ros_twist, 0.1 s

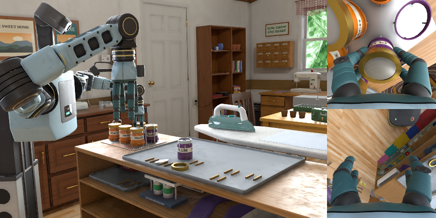R 368 -329 315, 0 0 -100, 0 100 0, 112, tips 19 -66 131, 19 66 131, -19 66 131, -19 -66 131. L 320 651 70, 0 0 -100, 2 100 0, 50, tips 19 31 130, 19 -36 131, -19 -36 131, -19 31 131. Base. Camera 473 -1216 445, -1 99 -14, 100 0 -4

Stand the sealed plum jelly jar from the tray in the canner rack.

right_twist: {linear: {x: 0.000, y: 0.000, z: 0.000}, angular: {x: 0.00, y: 0.00, z: 0.00}}
right_gripper: {position: 0.112}
right_thumb: {thumb_x: 0.000, thumb_y: 0.000, thumb_z: 0.000}
right_index: {index_x: 0.000, index_y: 0.000, index_z: 0.000}
right_middle: {middle_x: 0.000, middle_y: 0.000, middle_z: 0.000}
right_ring: {ring_x: 0.000, ring_y: 0.000, ring_z: 0.000}
left_twist: {linear: {x: 0.010, y: 0.002, z: 0.004}, angular: {x: 0.00, y: 0.00, z: 0.00}}
left_gripper: {position: 0.035}
left_thumb: {thumb_x: 0.000, thumb_y: 0.000, thumb_z: 0.000}
left_index: {index_x: 0.000, index_y: -0.009, index_z: 0.000}
left_middle: {middle_x: 0.000, middle_y: 0.000, middle_z: 0.000}
left_ring: {ring_x: 0.010, ring_y: -0.005, ring_z: 0.000}
cmd_vel: {linear: {x: 0.000, y: 0.000}, angular: {z: 0.00}}
